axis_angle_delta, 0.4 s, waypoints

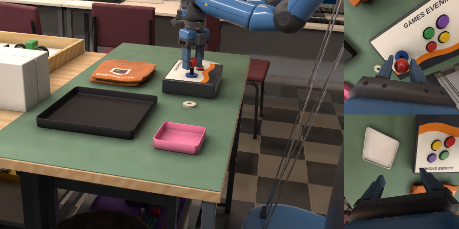R 515 -291 126, 0 0 -100, 0 100 0, 94. L 491 -51 99, 0 0 -100, -77 -64 0, 44. Base. Camera 501 1420 528, 3 -92 -39, -100 -5 5

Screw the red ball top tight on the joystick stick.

right position: 0.0 0.1 0.0; rotation: -0.92 0.37 -0.11 0.3
left position: -0.1 0.0 0.0; rotation: -0.01 0.00 1.00 7.5; gripper: 0.7
base: 0.0 0.0 0.0
